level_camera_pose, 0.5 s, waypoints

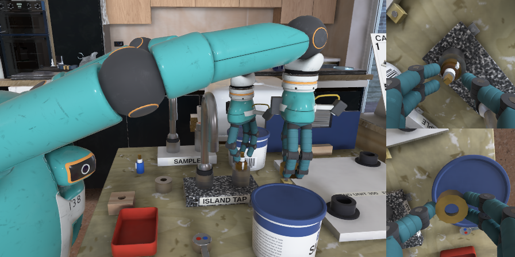R 186 239 533, 0 100 0, -8 0 -100, 30, tips 0 -24 145, 12 23 147, -12 23 146. L 124 291 725, 5 100 6, -64 8 -77, 26, tips 0 22 146, 12 -21 146, -12 -21 146. Base. Camera 1395, 0 30 96, 100 0 0
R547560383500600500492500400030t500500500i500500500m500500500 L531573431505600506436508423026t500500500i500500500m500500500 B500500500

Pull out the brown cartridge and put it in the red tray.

R547560383500600500492500400015t500518493i500485495m500485495 L531575431505600506436508423010t500491500i500508500m500507500 B499500500
